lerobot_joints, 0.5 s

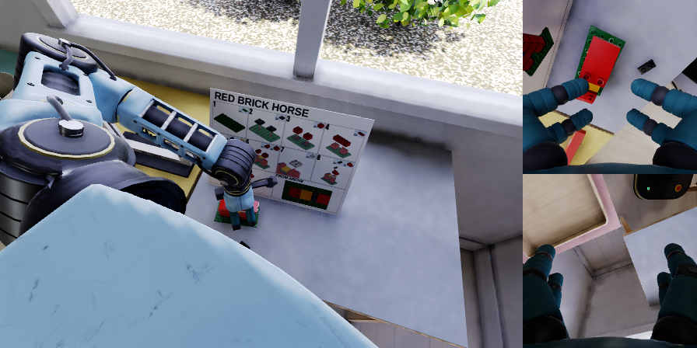R joints 55 128 -39 126 -60 94 99, 260 -440 449, 0 0 -100, 0 100 0, 112, tips 19 -66 131, 19 66 131, -19 66 131, -19 -66 131. L joints 53 74 -100 136 -131 70 -55, 256 245 111, -2 2 -100, -58 -81 -1, 37, tips 19 27 111, 19 -27 111, -19 -26 111, -19 26 111. Torso joints 818. Base. Head 40 60. Camera 103 42 722, 38 32 -87, 64 -77 0
{"right_j1.pos": 54.9, "right_j2.pos": 128.1, "right_j3.pos": -38.9, "right_j4.pos": 126.4, "right_j5.pos": -60.2, "right_j6.pos": 94.2, "right_j7.pos": 99.0, "right_grip.pos": 100, "right_thumb_x.pos": 18.6, "right_thumb_y.pos": -65.9, "right_thumb_z.pos": 131.1, "right_index_x.pos": 18.6, "right_index_y.pos": 65.8, "right_index_z.pos": 131.2, "right_middle_x.pos": -18.6, "right_middle_y.pos": 65.8, "right_middle_z.pos": 131.2, "right_ring_x.pos": -18.6, "right_ring_y.pos": -65.8, "right_ring_z.pos": 131.2, "left_j1.pos": 53.2, "left_j2.pos": 74.5, "left_j3.pos": -99.6, "left_j4.pos": 135.9, "left_j5.pos": -131.2, "left_j6.pos": 69.7, "left_j7.pos": -55.2, "left_grip.pos": 33, "left_thumb_x.pos": 18.6, "left_thumb_y.pos": 26.6, "left_thumb_z.pos": 110.9, "left_index_x.pos": 18.6, "left_index_y.pos": -26.6, "left_index_z.pos": 111.2, "left_middle_x.pos": -18.6, "left_middle_y.pos": -25.7, "left_middle_z.pos": 110.5, "left_ring_x.pos": -18.6, "left_ring_y.pos": 25.8, "left_ring_z.pos": 111.0, "t1.pos": 818.4, "forward.pos": 0.0, "left.pos": 0.0, "turn_left.pos": 0.0, "pan.pos": 40.0, "tilt.pos": 60.1}

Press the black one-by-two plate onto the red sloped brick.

{"right_j1.pos": 54.9, "right_j2.pos": 128.1, "right_j3.pos": -38.8, "right_j4.pos": 126.4, "right_j5.pos": -60.2, "right_j6.pos": 94.3, "right_j7.pos": 99.0, "right_grip.pos": 100, "right_thumb_x.pos": 18.6, "right_thumb_y.pos": -65.8, "right_thumb_z.pos": 131.2, "right_index_x.pos": 18.6, "right_index_y.pos": 65.7, "right_index_z.pos": 131.2, "right_middle_x.pos": -18.6, "right_middle_y.pos": 65.7, "right_middle_z.pos": 131.2, "right_ring_x.pos": -18.6, "right_ring_y.pos": -65.7, "right_ring_z.pos": 131.2, "left_j1.pos": 48.7, "left_j2.pos": 68.9, "left_j3.pos": -99.2, "left_j4.pos": 136.6, "left_j5.pos": -135.9, "left_j6.pos": 72.1, "left_j7.pos": -10.4, "left_grip.pos": 33, "left_thumb_x.pos": 18.6, "left_thumb_y.pos": 26.5, "left_thumb_z.pos": 110.7, "left_index_x.pos": 18.6, "left_index_y.pos": -26.6, "left_index_z.pos": 111.1, "left_middle_x.pos": -18.6, "left_middle_y.pos": -27.1, "left_middle_z.pos": 111.4, "left_ring_x.pos": -18.6, "left_ring_y.pos": 27.3, "left_ring_z.pos": 111.6, "t1.pos": 817.7, "forward.pos": 0.1, "left.pos": 0.0, "turn_left.pos": 0.0, "pan.pos": 40.0, "tilt.pos": 60.0}
